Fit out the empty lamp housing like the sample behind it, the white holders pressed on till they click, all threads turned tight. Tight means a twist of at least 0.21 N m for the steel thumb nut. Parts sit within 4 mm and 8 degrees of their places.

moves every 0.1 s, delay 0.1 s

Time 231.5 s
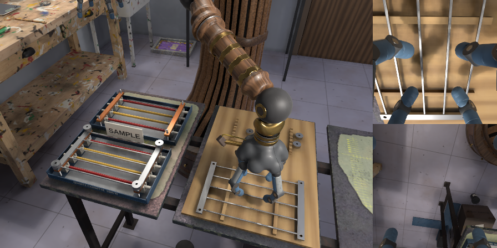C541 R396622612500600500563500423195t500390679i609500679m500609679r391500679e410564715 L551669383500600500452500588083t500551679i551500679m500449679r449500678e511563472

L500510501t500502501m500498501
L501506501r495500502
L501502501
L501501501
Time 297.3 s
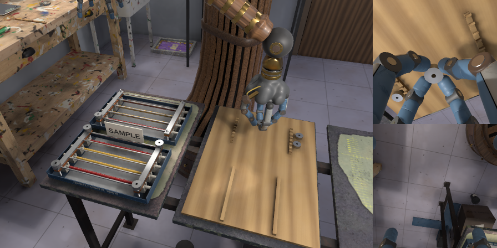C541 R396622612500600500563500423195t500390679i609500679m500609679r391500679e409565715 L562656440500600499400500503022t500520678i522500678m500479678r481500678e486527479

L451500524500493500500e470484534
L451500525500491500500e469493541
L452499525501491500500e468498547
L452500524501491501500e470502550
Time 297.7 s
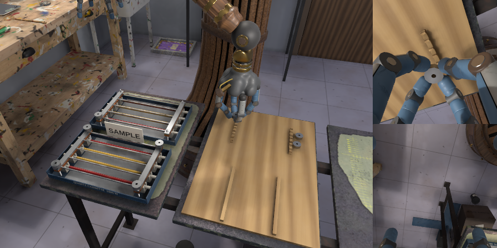C541 R396622612500600500563500423195t500390679i609500679m500609679r391500679e409564715 L541656450500600500400500492022t500520678i522500678m500479678r481500678e473521494

L452500524500488501500e474500550
L453500524500486500500e476500553
L452500524500486500500e480499552
L452500524500486501500e483503554
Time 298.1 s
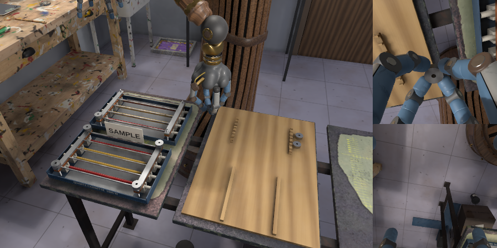C541 R396622612500600500563500423195t500390679i609500679m500609679r391500679e410564715 L519656460500600500403500475022t500520678i522500678m500479678r481500678e460521516

L452500524500485501500e487499549
L452500524501485501500e490502549
L452500523501485501500e492498546
L453500523500485500500m501520489e495501546
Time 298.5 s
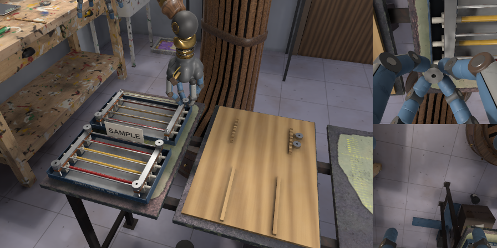C541 R396622612500600500563500423195t500390679i609500679m500609679r391500679e409564714 L495656472500600501413500451022t500520678i522500678m500479678r481500678e453520544

L452500523500485500500e497500543
L452499524500486501500e499503545
L452499524500488501500e501501538
Re499500499 L452500524500490500500e501497531
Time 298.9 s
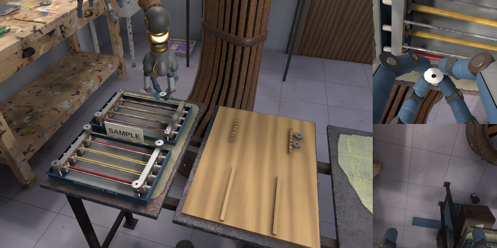C541 R396622612500600500563500423195t500390679i609500679m500609679r391500679e409565714 L476656481500600500424500435022t500520678i522500678m500479678r481500678e452521559

L452500523500490500500e503504533
L453501524500491501500e504508532
L452499524500492501500
L454502524500493501500
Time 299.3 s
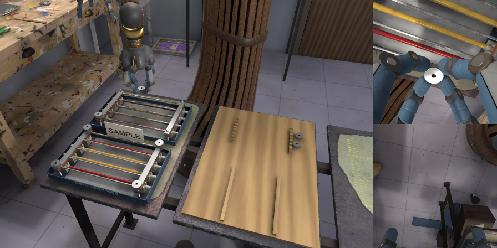C541 R396622612500600500563500423195t500390679i609500679m500609679r391500679e409564714 L454656491500600500434500425022t500520678i522500678m500479678r481500678e453522574

L460503520500495501500
L469503516500496501500
L479502510500497501500e501503503
L487502506500497501500e500500500
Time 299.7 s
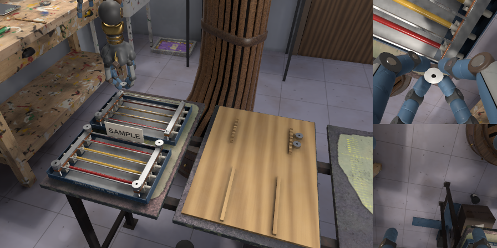C541 R396622612500600500563500423195t500390679i609500679m500609679r391500679e409564714 L434658501500600500442500419022t500520678i522500678m500479678r481500678e455523581

L495501503
hold
L501498500
hold
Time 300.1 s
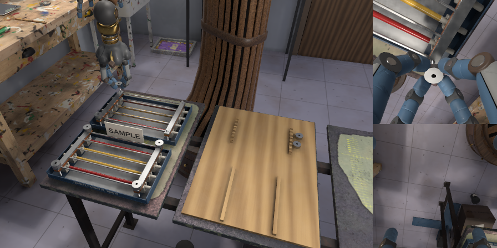C541 R396622612500600500563500423195t500390679i609500679m500609679r391500679e409565714 L432658502499600500443499418022t500520678i522500678m500479678r481500678e455522580

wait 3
L503499499t501488493i478498488m501520489r517501490
L503499499500500499500
hold
hold
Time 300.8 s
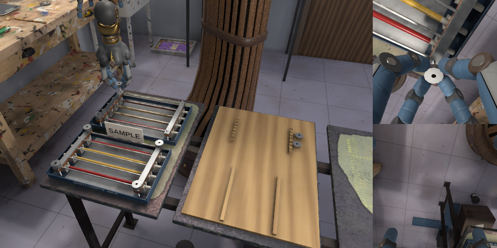C541 R396622612500600500563500423195t500390679i609500679m500609679r391500679e409565714 L432658502500600500443500418022t500520678i522500678m500479678r481500678e455522580

hold
L501499500500497501500
L501500499500494501500
L501500499500493500500
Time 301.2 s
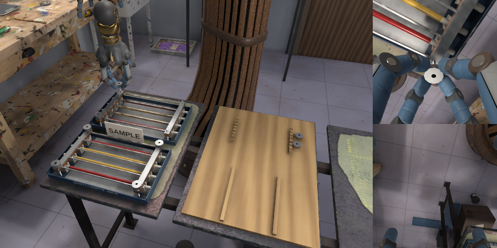C541 R396622612500600500563500423195t500390679i609500679m500609679r391500679e409565714 L432658502500600500446500416022t500520678i522500678m500479678r481500678e454522580

L501500499500493500500
L500500499500493500500
L501502499500494500500t501488494m502520489r517501491
L501505500t501488494
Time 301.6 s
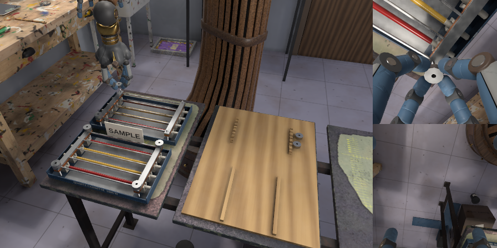C541 R396622612500600500563500423195t500390679i609500679m500609679r391500679e409565714 L432659501500600500454500411022t500520678i522500678m500479678r481500678e454523580

L501507500t501488494
L501505500t501487493i478499487
L502503500t501487493
L502503500t501487493
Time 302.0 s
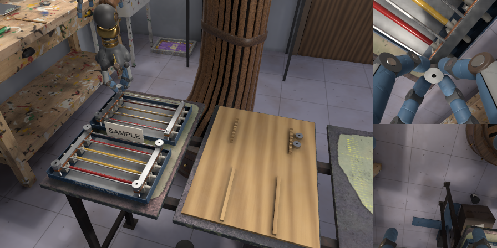C541 R396622612500600500563500423195t500390679i609500679m500609679r391500679e409565714 L432661501500600500456500410022t500520678i522500678m500479678r481500678e455525579

L502503499t501487493m501520489
L502503499t501487493i479499488
L502503500t501487493
L502504500t501487493
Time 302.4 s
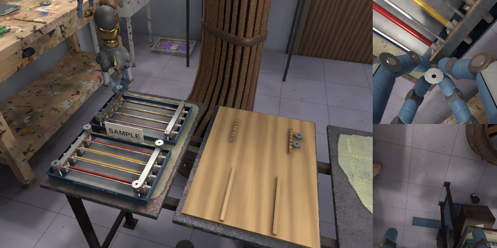C541 R396622612500600500563500423195t500390679i609500679m500609679r391500679e409565714 L432662501500600500456500410022t500520678i522500678m500479678r481500678e455526579

L501505500t501487493
L502505500t501487493
L502506500t501487493
Lt501487493e499502494
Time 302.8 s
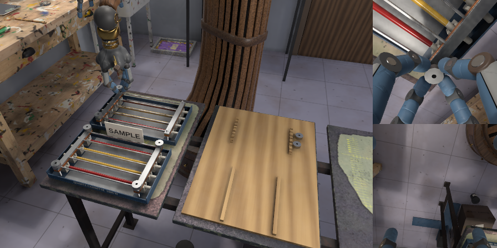C541 R396622612500600500563500423195t500390679i609500679m500609679r391500679e409565714 L432663501500600500456500410021t500520678i522500678m500479678r481501678e455526579

Li480500490m500520490r519499489
hold
hold
hold
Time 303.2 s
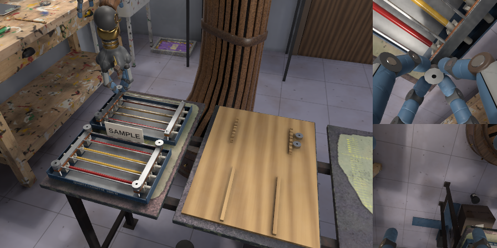C541 R396622612500600500563500423195t500390679i609500679m500609679r391500679e409565714 L432663501500600500456500410021t500520678i522500678m500479678r481500678e454525578

L502505500
L502504500
L502502500
L503502500
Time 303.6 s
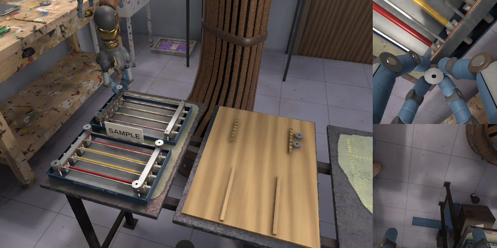C541 R396622612500600500563500423195t500390679i609500679m500609679r391500679e409565714 L432663501500600500456500410021t500520678i522500678m500479678r481500678e454525578

L503501500
L502500499
L501500498
L501499499
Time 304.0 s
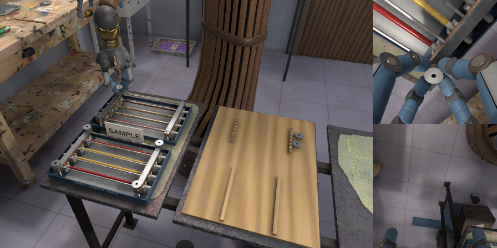C541 R396622612500600500563500423195t500390679i609500679m500609679r391500679e409565714 L432662501500600500456500410021t500520678i522500679m500479678r481500678e454525578

L501499501
L500499501
L500498501i479499488m499520488r518501490
L501498501
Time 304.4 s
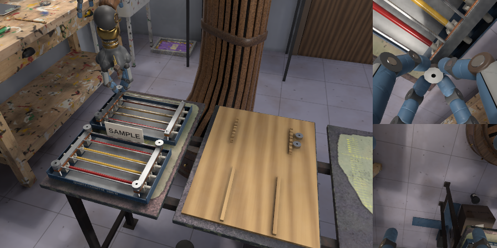C541 R396622612500600500563500423195t500390679i609500679m500609679r391500679e409564714 L431662501500600500456500410021t500520678i523501679m501479679r481500678e454525578

L502500501
L502501500
L501502499
L501502499
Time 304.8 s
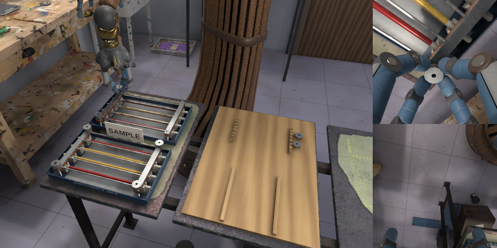C541 R396622612500600500563500423195t500390679i609500679m500609679r391500679e409564714 L431662502500600500456500410021t500520678i522501679m501479678r481500678e454525579

hold
hold
L503500500
hold
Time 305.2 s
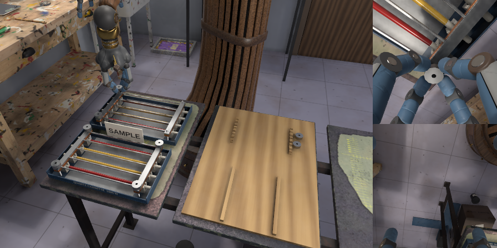C541 R396622612500600500563500423195t500390679i609500679m500609679r391500679e409564714 L432662502500600500456500410021t500520678i522501678m500479678r481500678e454525579

L503500499
L503498499
L504498499500499500500
L503500500
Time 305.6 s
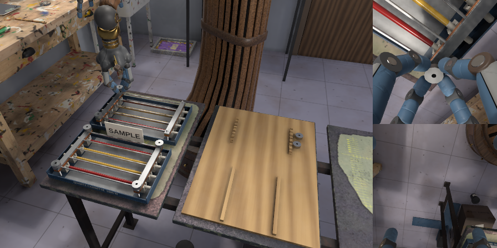C541 R396622612500600500563500423195t500390679i609500679m500609679r391500679e409564714 L432662501500600500456500410021t500520678i522501678m500479678r481500678e454525579

L502502500i479498488m498520489r518501490
L501502500
hold
L500501500
L500500499
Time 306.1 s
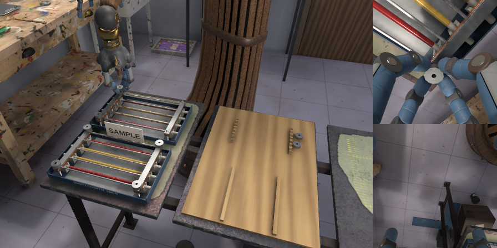C541 R396622612500600500563500423195t500390679i609500679m500609679r391500679e409564714 L432662501500600500457500410021t500520678i522500678m500479678r481500678e454525579

L500500498
L500500499
L500498499
L500499499
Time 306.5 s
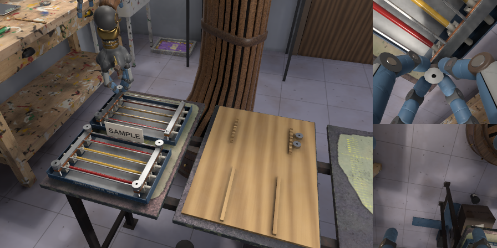C541 R396622612500600500563500423195t500390679i609500679m500609679r391500679e409564714 L432662501500600500457500410021t500520678i522500678m500479678r481501678e454526578

L500499499
L500498500
hold
L501500501
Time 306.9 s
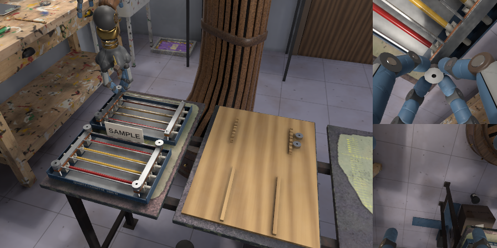C541 R396622612500600500563500423195t500390679i609500679m500609679r391500679e409564714 L431662501500600500457500410021t500520678i522500678m499479678r481501678e454525578

L501501500
L501502500
L501502500
hold
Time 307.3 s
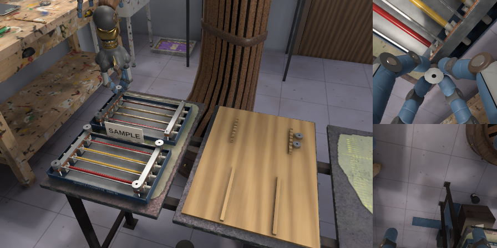C541 R396622612500600500563500423195t500390679i609500679m500609679r391500679e409564714 L431662501500600500457500410021t500520678i522500678m499479678r481501678e454526578

L502501500
L502500500
L501500501
hold
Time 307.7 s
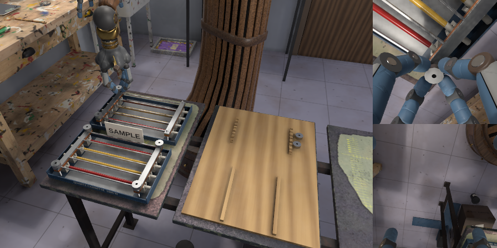C541 R396622612500600500563500423195t500390679i609500679m500609679r391500679e409564714 L431662501500600500457500410021t500520678i522500678m499479678r481501678e454526578

L501498502
L501499502
L500499502
L501498501
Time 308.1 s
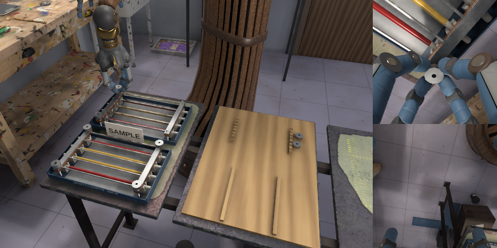C541 R396622612500600500563500423195t500390679i609500679m500609679r391500679e409564714 L431662501500600500457500410021t500520678i522500678m499479678r481501678e455526579

L502498501i479500488m500520488r518499489
L502500500
L502501500
L502502500
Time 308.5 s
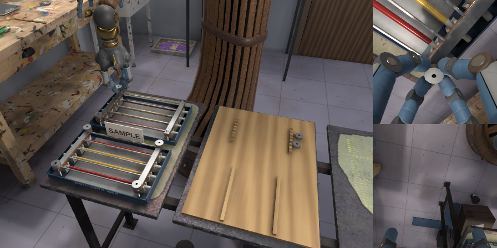C541 R396622612500600500563500423195t500390679i609500679m500609679r391500679e409564714 L431662502500600500457500410021t500520678i522500678m500479678r481500678e455526579

hold
L501502500
L502502499
L503500500
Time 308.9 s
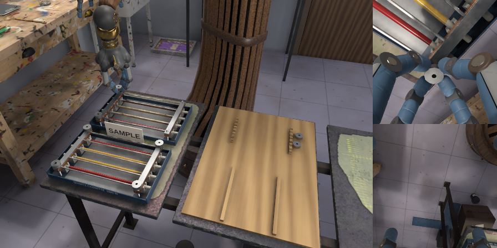C541 R396622612500600500563500423195t500390679i609500679m500609679r391500679e409564714 L431663502500600500457500410021t500520678i522501678m500479678r481500678e455526579

L502500500
L501500500
L501501500
hold
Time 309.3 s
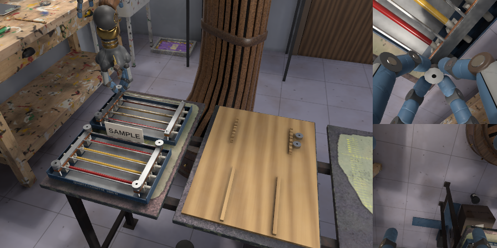C541 R396622612500600500563500423195t500390679i609500679m500609679r391500679e409564714 L431662502500600500457500410021t500520678i522501678m500479678r481500678e455526579

L501502500
hold
L503500501
L503500500
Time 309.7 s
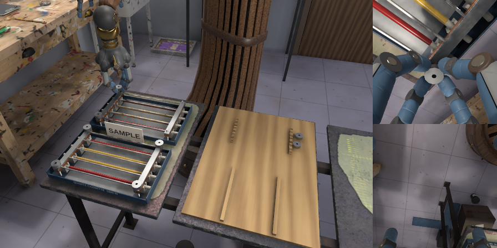C541 R396622612500600500563500423195t500390679i609500679m500609679r391500679e409564714 L431663502500600500457500410021t500520678i522501678m500479678r481500678e455526579

L502501500i479498488m499520489r518501490
hold
L502502500
hold
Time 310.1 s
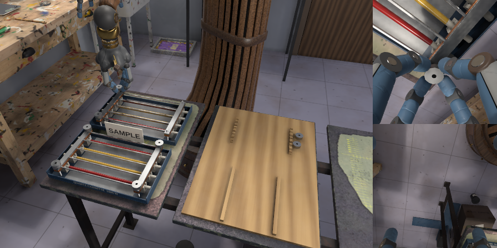C541 R396622612500600500563500423195t500390679i609500679m500609679r391500679e409564714 L431662502500600500457500410021t500520678i522500678m500479678r481500678e455526580

L503501500
L504500500
L505500499
L504499499
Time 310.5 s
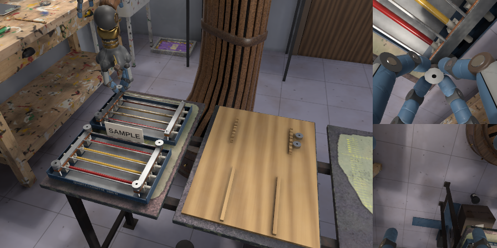C541 R396622612500600500563500423195t500390679i609500679m500609679r391500679e409564714 L432662502500600500457500410021t500520678i522500678m500479678r481501678e455526580

L504498499
hold
L502498499
L501498498
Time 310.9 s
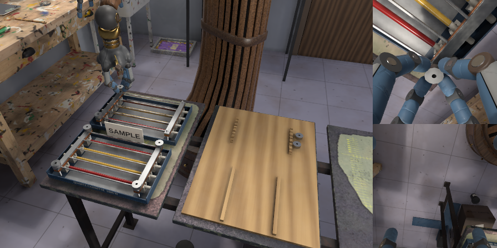C541 R396622612500600500563500423195t500390679i609500679m500609679r391500679e409564714 L433662501500600500457500410021t500520678i522500678m499479678r481501678e455526580

L501499499
L501501500
L502502500
L502502499
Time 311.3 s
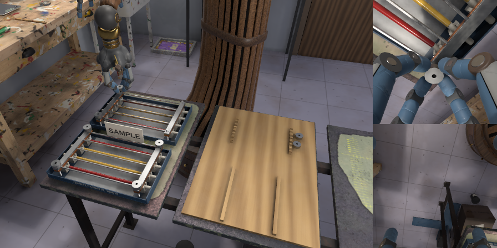C541 R396622612500600500563500423195t500390679i609500679m500609679r391500679e409564714 L432662501500600500457500410021t500520678i522500678m499479678r481501678e455526579

L502502500
Li479500488m500520489r518499490
L501501500
L501500499
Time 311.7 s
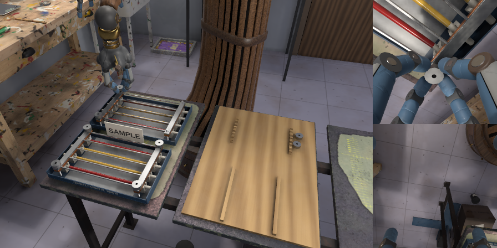C541 R396622612500600500563500423195t500390679i609500679m500609679r391500679e409564714 L433663501500600500457500410021t500520678i522500678m499479678r481501678e455526579

hold
L501499499
L500498498
hold
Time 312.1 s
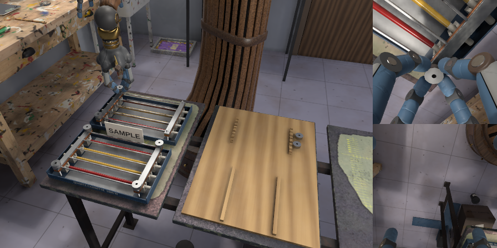C541 R396622612500600500563500423195t500390679i609500679m500609679r391500679e409565714 L432662501500600500457500410021t500520678i522501678m500479678r481500678e455526579

L502500499
L502502500
hold
L501502501
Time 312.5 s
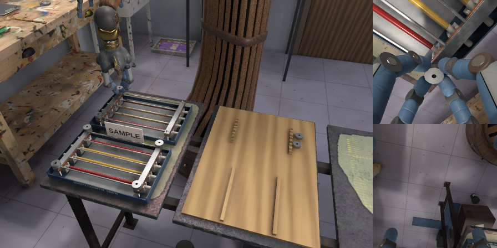C541 R396622612500600500563500423195t500390679i609500679m500609679r391500679e409564714 L432663500500600500457500410021t500520678i522501678m500479678r481500678e455527579

L502502501
L501500501
L500500500
L500501500i479499488r518501490
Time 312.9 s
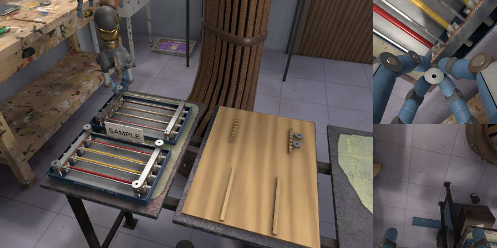C541 R396622612500600500563500423195t500390679i609500679m500609679r391500679e409564714 L432662500500600500457500410021t500520678i522501678m500479678r481500678e455527579

hold
L501502500
hold
hold
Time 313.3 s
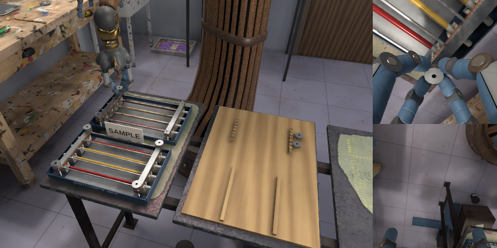C541 R396622612500600500563500423195t500390679i609500679m500609679r391500679e409564714 L432663500500600500457500410021t500520678i522501678m500479678r481500678e455527579

L499500501
L498500501
L499500500
L500499500
